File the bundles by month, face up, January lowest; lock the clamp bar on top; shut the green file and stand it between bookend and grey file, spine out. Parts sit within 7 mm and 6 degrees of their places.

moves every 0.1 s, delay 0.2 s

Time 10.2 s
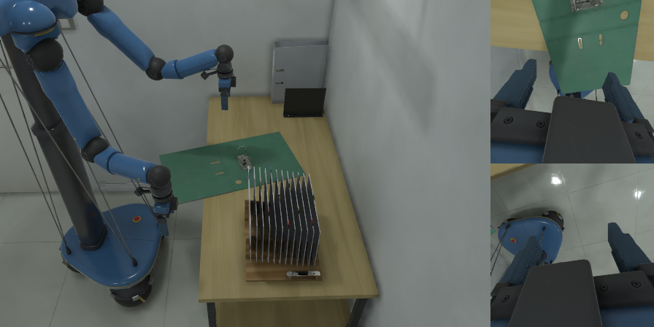C543 R435798494500600500495500400094e369749538 L483765638500600500495500400094e409731652

hold
L501505503499499497500
L503513507498497492500
L503522517497494484500
L501530528495490476500
L492530538495487476500
L481525546495485481500
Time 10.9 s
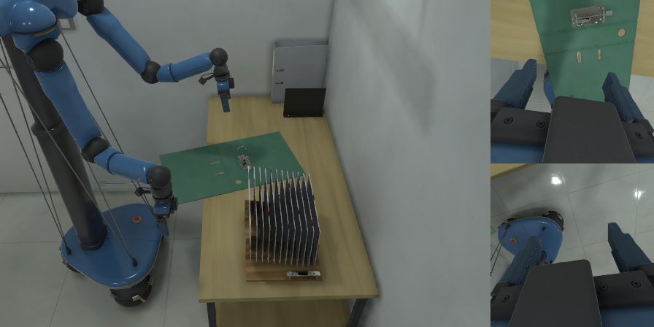C543 R435799494500600500495500400094e369749538 L485772643518598497501497400094e402737655

L471521549496484491500
L462519550497484503500
L457517548497484512500
L453516547497484517500
L451514547497484517500
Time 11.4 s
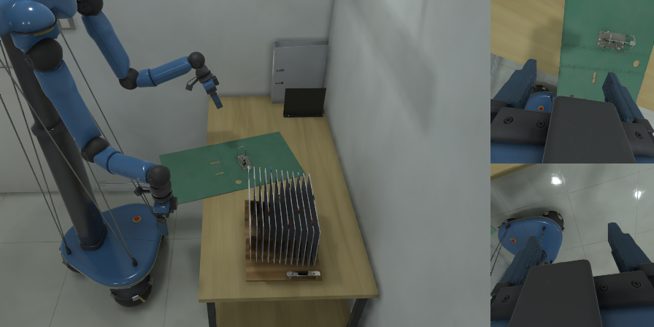C543 R435798494500600500495500400094e369749538 L472784666537593498526488404094e374751664

L451513547498484515500
L452512548499484511500
L454512549499483506500
R499499500 L455514549500483504500
L456514549501483503500
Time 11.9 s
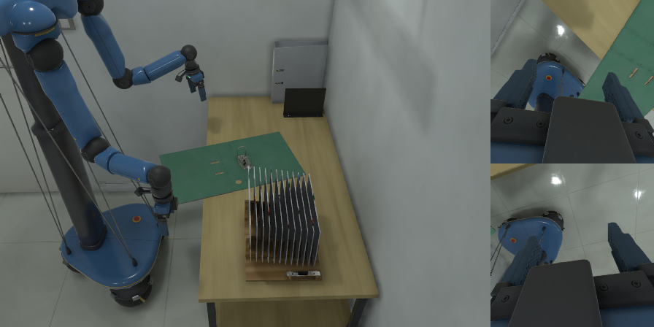C543 R435799494500600500495500400094e369749538 L444792695512599500559493419094e365753669

L457514547500483504500
L457513544499484506500
L464510535499487506500
L474507524498490505500
L485504513499495504500
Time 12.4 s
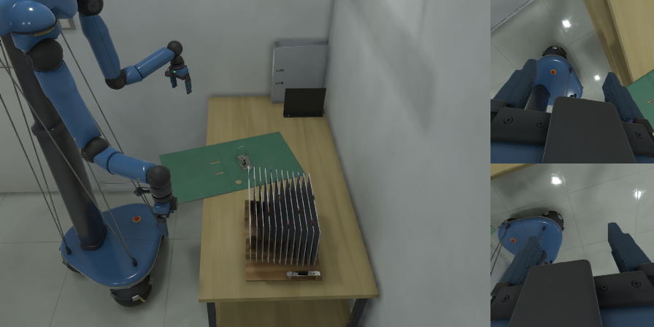C543 R435798494500600500495500400094e369749538 L420800720504600501581497441094e357754670

L495501505500498502500
hold
hold
hold
B501500497
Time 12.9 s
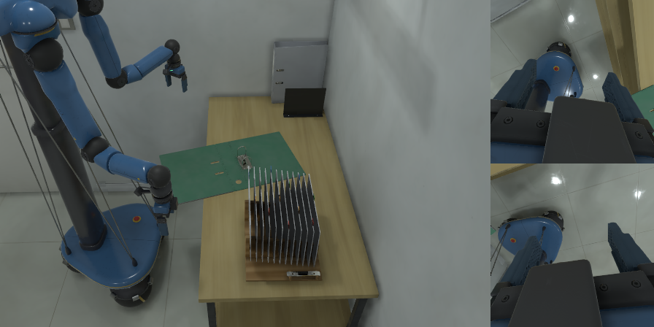C543 R435798494500600500495500400094e369749538 L415801725500600500585500447094e357754671

B505501487
B510501475
L501500500 B515501463
B519501452
B523501443
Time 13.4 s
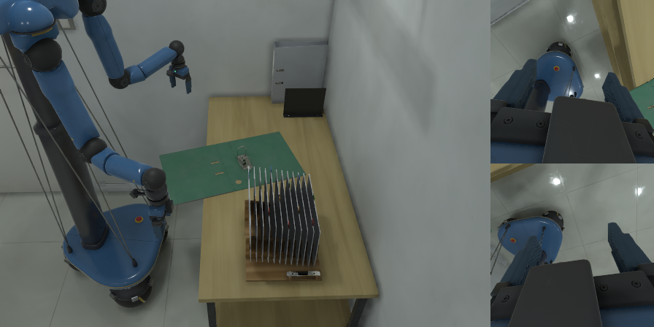C543 R431798489500600500490500401094e368749537 L423801720500600500582500443094e361754670

B526501436
B528502430
B528502426
B529501424
B529501425
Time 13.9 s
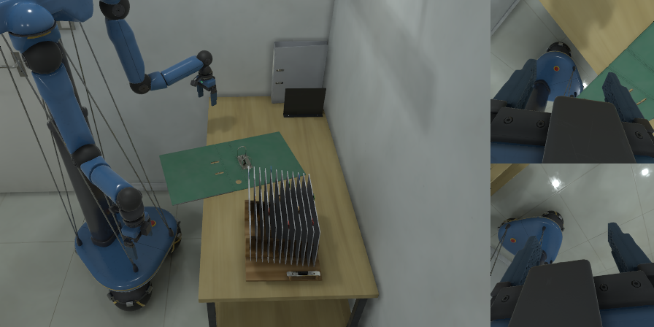C543 R414798467500600500466500406094e364749529 L461801693500600500566500425094e386754660

B528501428
B526501433
B524501440
B520501449
B516501459
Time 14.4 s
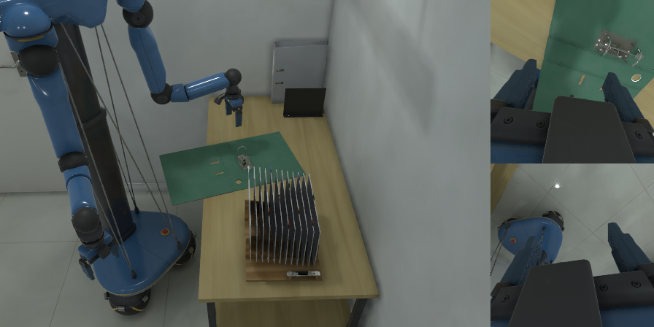C543 R386799447500600500442500419094e355749520 L493801652500600500543500410094e413754640

B511501470
B506501482
hold
hold
hold
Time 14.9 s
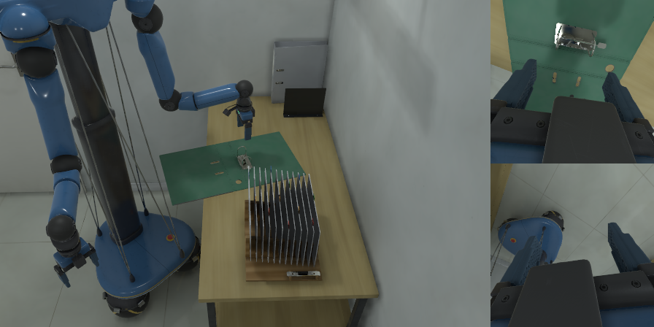C543 R373799441500600500433500426094e350749517 L504801631500600500532500405094e424754627

hold
hold
hold
R500501499 L500501499
R500505500e500506500 L500505500e500506500
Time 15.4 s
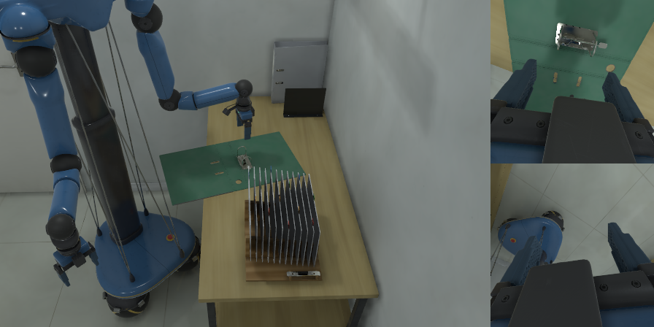C543 R373798441500600500433500426094e350749517 L503801632500600500532500405094e424754627

R500513501e500514500 L500513501e500514500
R500520501e500520501 L500520501e500520500
R500525500e500521501 L500525500e499521500
R500525500e500521501 L500525500e499521500
R500522500e500521500 L500522500e500521500
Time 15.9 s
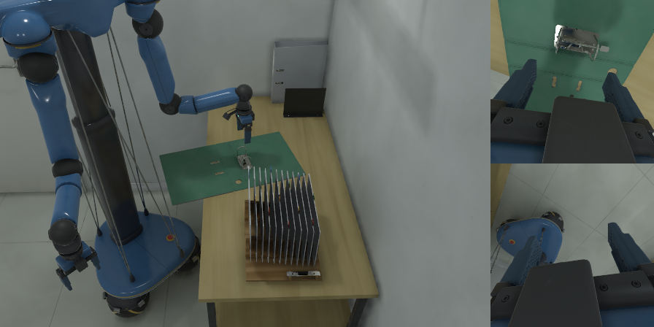C543 R373805441500600500433500426094e350754517 L503808632500600500532500405094e424759627

R500519500e500521500 L500519500e500521500
R500519500e500521500 L500520500e500521500
R500519500e500521500 L500519500e500521500
R500514500e500520499 L500514500e501521500
R500506500 L500506500
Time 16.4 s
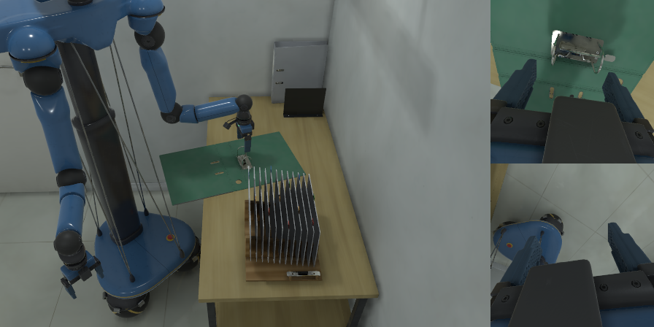C543 R373818441500600500433500426094e350766517 L503821632500600500532500405094e424771627

hold
hold
hold
hold
L500504498
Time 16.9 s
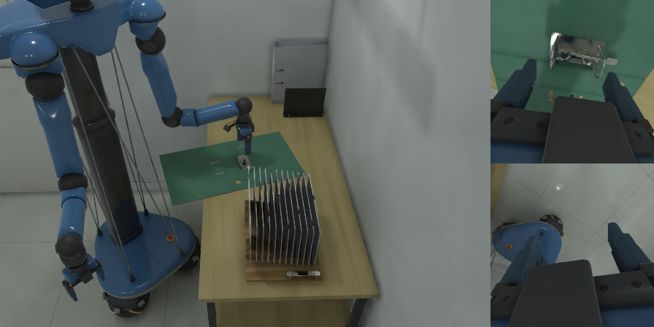C543 R373820441500600500433500426094e350771517 L503823632500600500532500405094e424776627

L500509497
L501516496500501500500
L501520496
L500521497500501500500
L500520499
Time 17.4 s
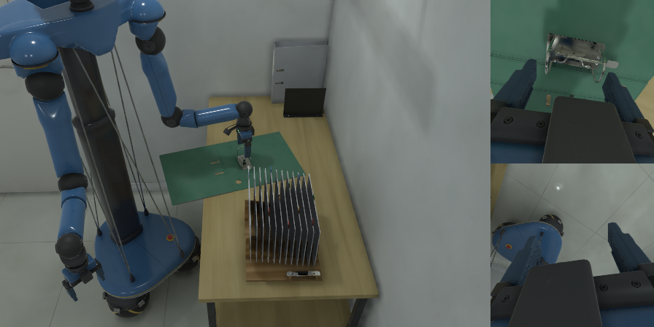C543 R373820441500600500433500426094e350771517 L504828631500600500532500405094e424776627

L500516500
L500510500
L500505500
hold
hold
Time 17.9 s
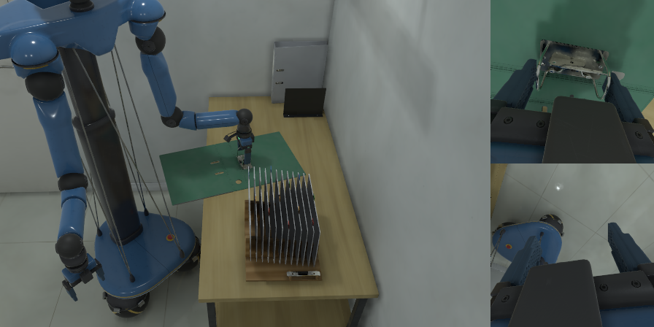C543 R373820441500600500433500426094e350771517 L504837630500600500531500405094e424776627

L500499500500500500492
hold
hold
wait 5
L500500500500500500492
hold
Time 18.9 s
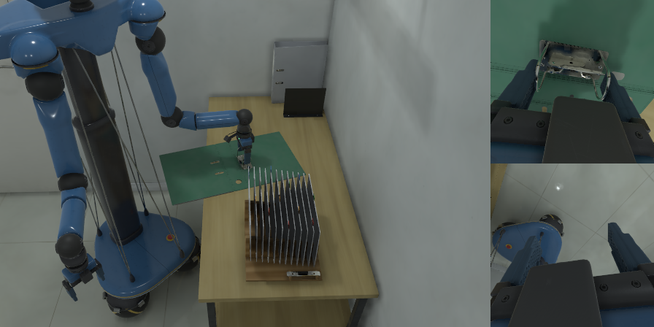C543 R373820441500600500433500426094e350771517 L504837630500600500531500405088e424776627

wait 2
L501500501500502500500
L503500501500505500500
L505500502500509500500
L507500504500512500500
L510500505500515500500
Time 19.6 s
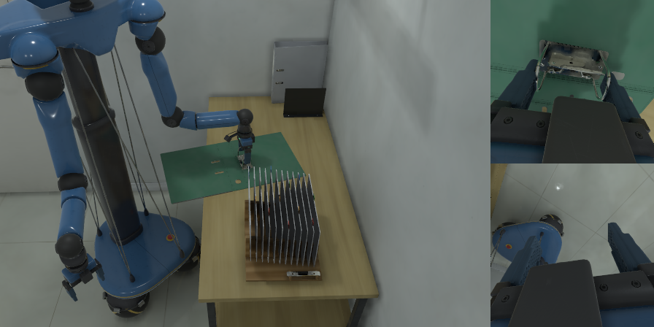C543 R373820441500600500433500426094e350771517 L505837630500600500526500404088e425776627

L511499505500518499500
L512499505500519499500
L512499506500519500500
L512499506501519500500
L511499506500519500500
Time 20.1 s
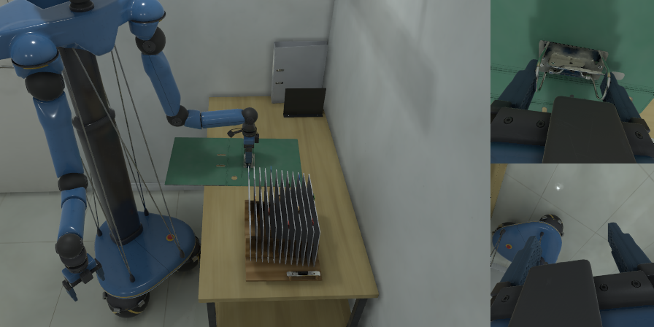C543 R373820441500600500433500426094e350771517 L510837633500600499498499400088e430775628

L511499506500519499500
L512499505500519499500
L512499505500518500500
L512499506500518500500
L512499506500518500500
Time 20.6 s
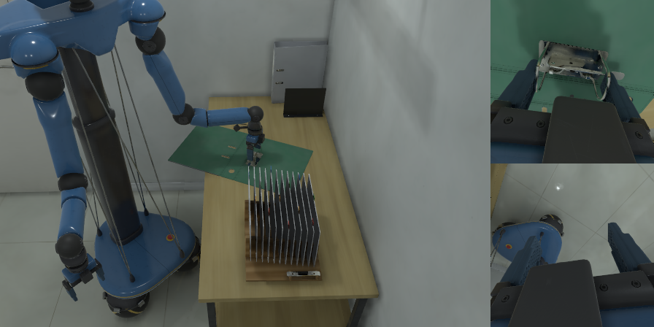C543 R373820441500600500433500426094e350771517 L516837636500600499461499408088e437774629

L512499505500519500500
L511499505500519500500
L511500506500518499500
L512500506500518499500
L512499506500519499500
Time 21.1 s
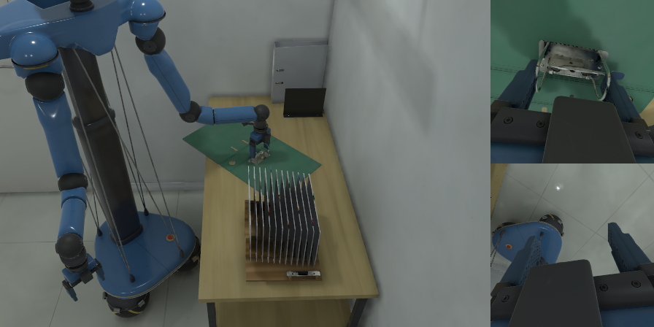C543 R373820441500600500433500426094e350771517 L523837639499600500428499431088e444771630

L512499505501519500500
L512499505501518499500
L510499505500516499500
L508499504500512499500
L506499503500509499500
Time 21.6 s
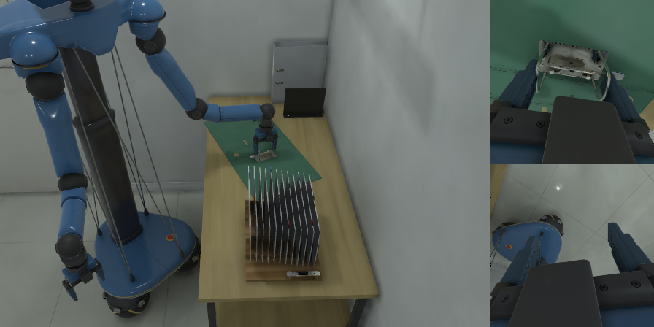C543 R373820441500600500433500426094e350771517 L530837642499600500408499461088e451768632

L503499502500506499500
hold
L501499500
hold
hold
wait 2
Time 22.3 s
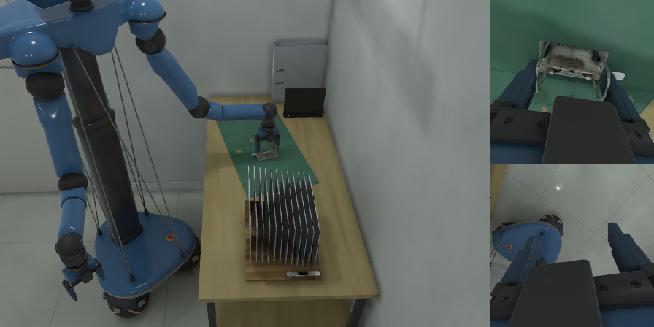C543 R373820441500600500433500426094e350771517 L532837643500600500404500473088e454767632

L500498500
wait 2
L496498500
L491498500
L486499500
L483499500
L489498500
L498498500
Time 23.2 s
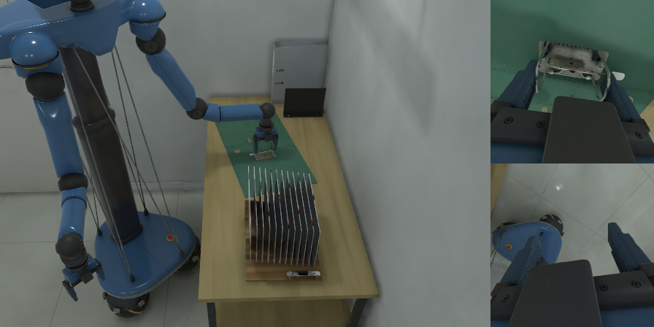C543 R373820441500600500433500426094e350771517 L529837643500600500404500473088e450769632

L509499500500499500500
L516499501
L516499501
L511499500
L505498500
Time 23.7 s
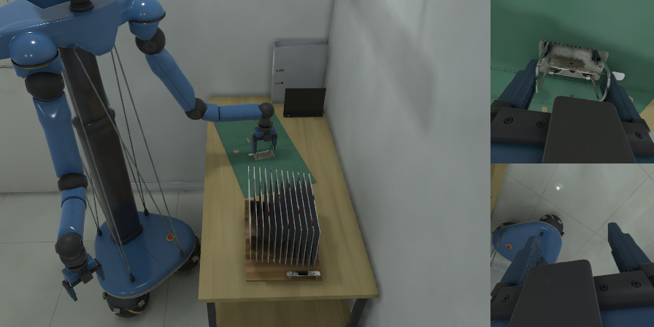C543 R373820441500600500433500426094e350771517 L529837643499600500404500472088e451768632

L501498500
hold
hold
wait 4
L495498500
L491498500
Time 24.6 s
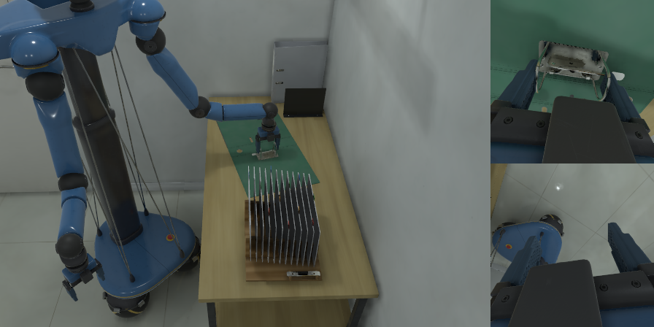C543 R373820441500600500433500426094e350771517 L532837643499600500404499472087e454767632

L485499500
L483499500
L488498499
L497498499
L508499500
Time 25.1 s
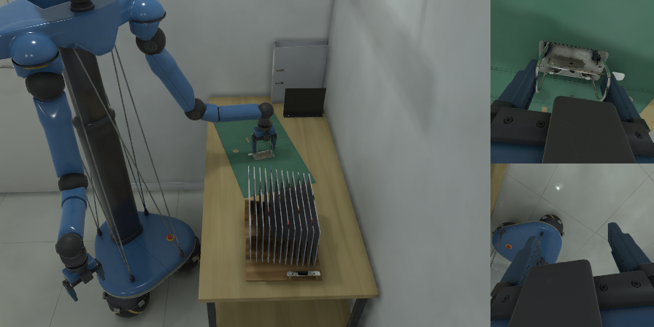C543 R373820441500600500433500426094e350771517 L527837643499600500404500472088e448770632

L516499501
L516499500
L511499500
L505499500
hold
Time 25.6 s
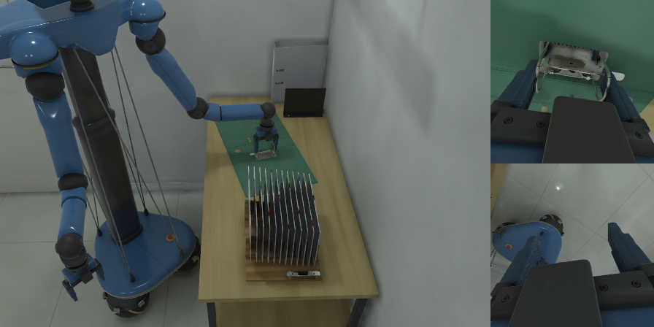C543 R373820441500600500433500426094e350771517 L531837643499600500404500472088e452768632

hold
hold
L500498500500499499510
hold
hold
